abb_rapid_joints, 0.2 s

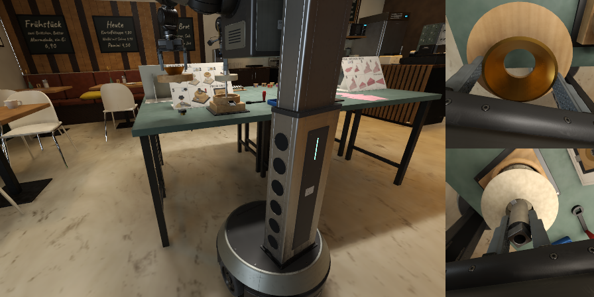R joints 111 5 -109 105 -69 16 -45, 468 -39 1015, 0 0 -100, 82 -58 0, 28. L joints 118 36 -117 119 -71 15 -37, 468 254 1031, 0 0 -100, -47 -89 0, 102. Torso joints 756. Base. Camera -562 578 1049, 80 -45 -40, -50 -86 -4
T_ROB_R: MoveAbsJ [111.4,4.9,-108.5,104.8,-68.8,16.4,-45.3], vmax, fine, tool0;
T_ROB_R: g_MoveTo 27.6;
T_ROB_L: MoveAbsJ [118.0,35.9,-116.6,119.3,-70.8,14.9,-37.1], vmax, fine, tool0;
T_ROB_L: g_MoveTo 102.3;
Set_torso [756.2];
Set_base [0.0,0.0,0.0];

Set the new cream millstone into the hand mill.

T_ROB_R: MoveAbsJ [108.7,4.5,-110.0,104.7,-67.8,13.4,-45.2], vmax, fine, tool0;
T_ROB_R: g_MoveTo 1.4;
T_ROB_L: MoveAbsJ [118.1,35.9,-116.5,119.4,-70.8,15.0,-36.9], vmax, fine, tool0;
T_ROB_L: g_MoveTo 92.5;
